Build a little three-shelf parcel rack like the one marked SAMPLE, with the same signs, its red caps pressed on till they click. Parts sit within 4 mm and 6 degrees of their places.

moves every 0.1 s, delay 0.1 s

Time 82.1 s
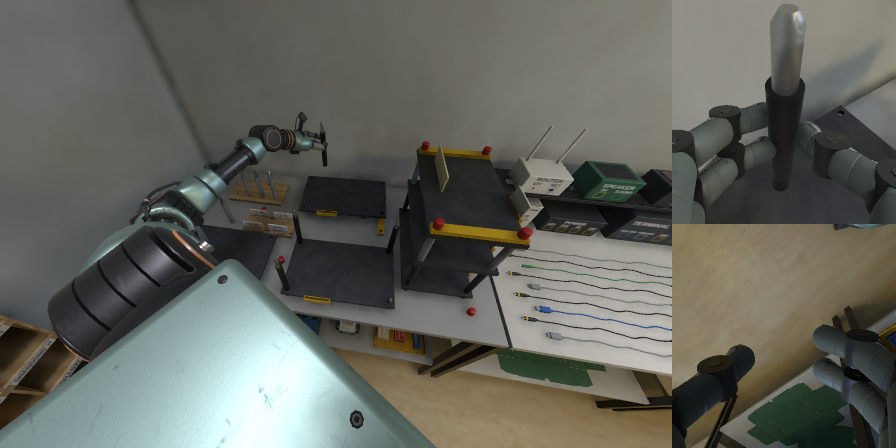C551 R588682216517598498439512578036t500473645i512526647m488526647e535616150 L492614431564545563569503428010t500514643i512486646m488488644e415591326 E540550

L537519448500513501500i500532482
L535518447500512501500
L532518446500512501500
L531517444499512500500
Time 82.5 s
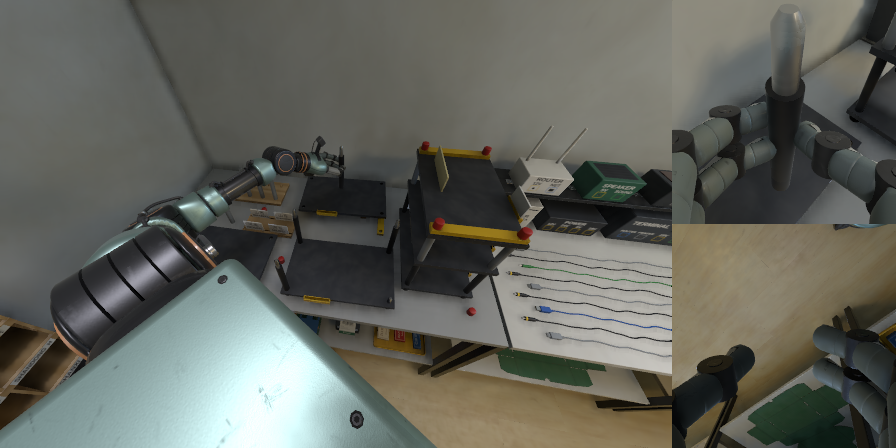C551 R588682216517598498439512578036t500473645i512526647m488526647e535616150 L507622409573546551556504417010t500514643i512486646m488488644e412596320 E540550

L530517442500512500500
L528516441500512500500
L526514440500511499500
L524513440500511499500
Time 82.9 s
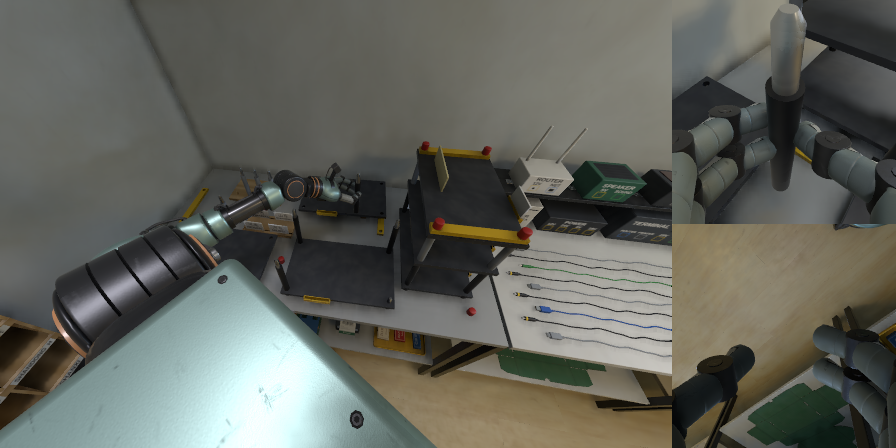C551 R588682216517598498439512578036t500473645i512526647m488526647e535616150 L520630385580546538541504409010t500514643i512486646m488488644e412603311 E540550

L522512440500510499500
L522512438500510499500
L520511439500509498500
L519511438499509498500
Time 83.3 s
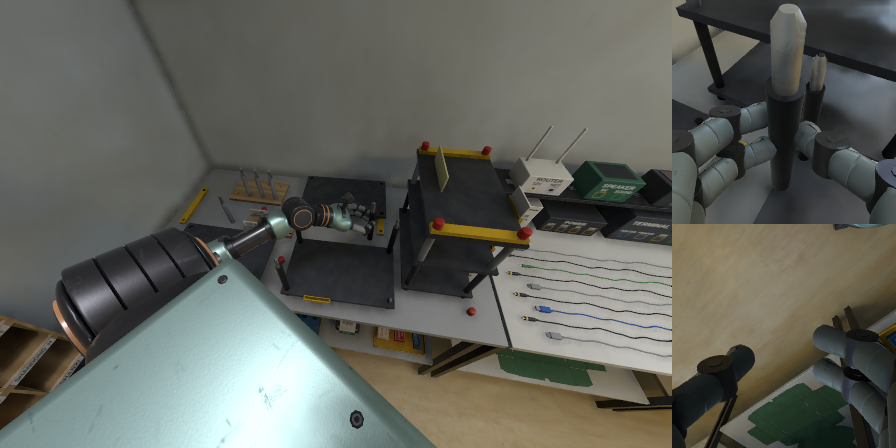C551 R588682216517598498439512578036t500473645i512526647m488526647e535616150 L529635359586544527529504404010t500514643i512486646m488488644e415614297 E540550

L518510438499508498500
L517510438499508498500
L516510438499507498500
L515509442499506498500
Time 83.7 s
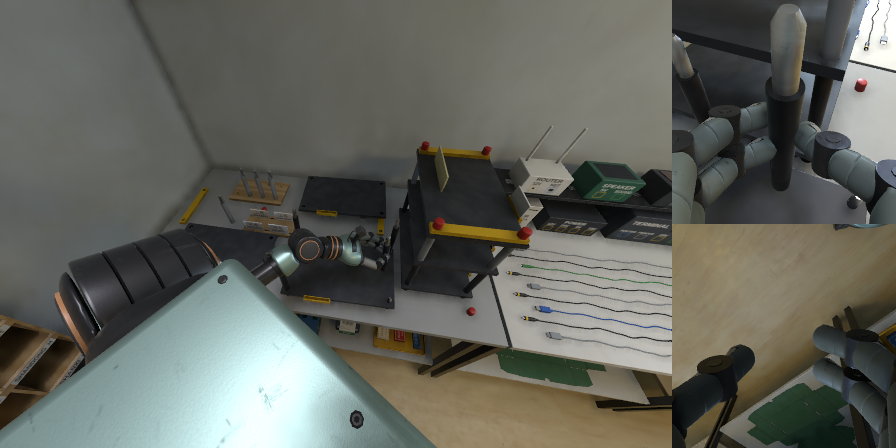C551 R588682216517598498439512578036t500473645i512526647m488526647e535616151 L536640334589542518519502402010t500514643i512486646m488488644e424624272 E540550

L511507455499505499500
L507505470498504499500t500469481
L503502485
L501501495
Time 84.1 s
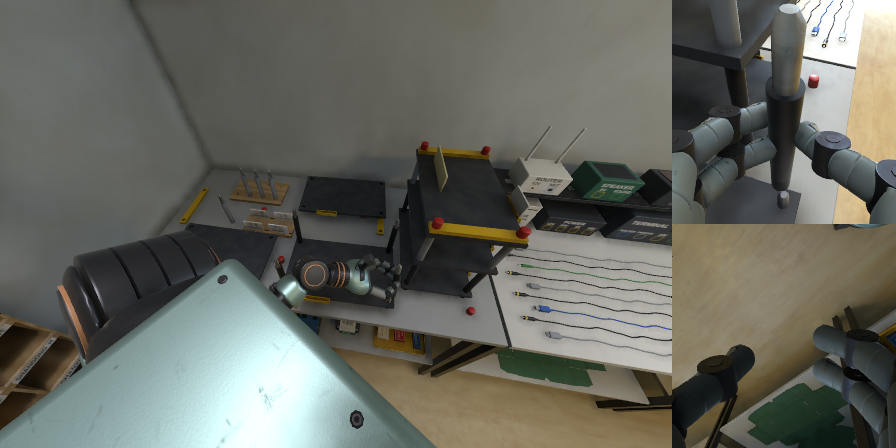C550 R588682216517599498439512578036t500473645i512526647m488526647e535616151 L540642320590541513514500401010t500514643i512486646m488488644e432626255 E540550

hold
hold
hold
hold
hold
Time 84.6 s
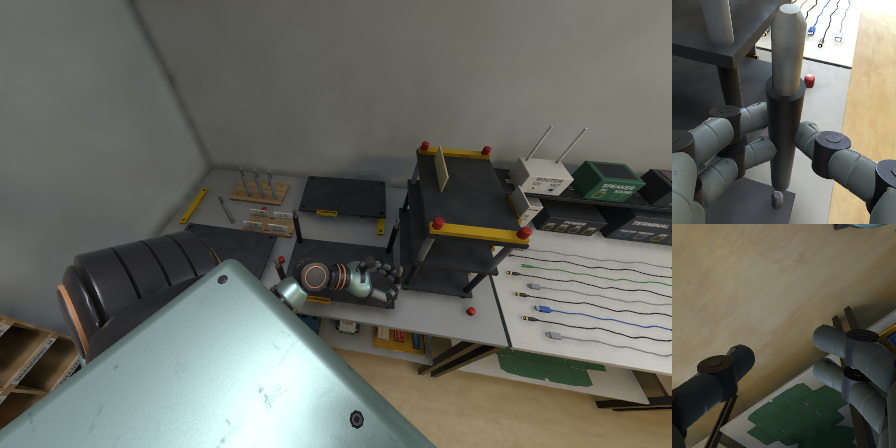C550 R588682216517599498439512578036t500473645i512526647m488526647e535616151 L540642319591541512513500401010t500514643i512486646m488488644e433626255 E540550

L499500501
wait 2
L500500500
hold
L500500500501500503500
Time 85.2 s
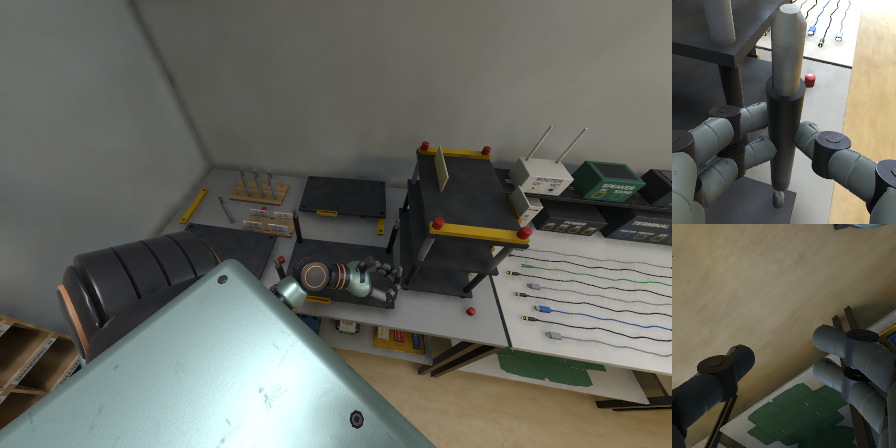C550 R588682216517599498439512578036t500473645i512526647m488526647e535616151 L540643320591541512513500401010t500514643i512486646m488488644e433626255 E540550

L501500499501500508500
L501502499500500509500
L501506500500500506500
L500510500
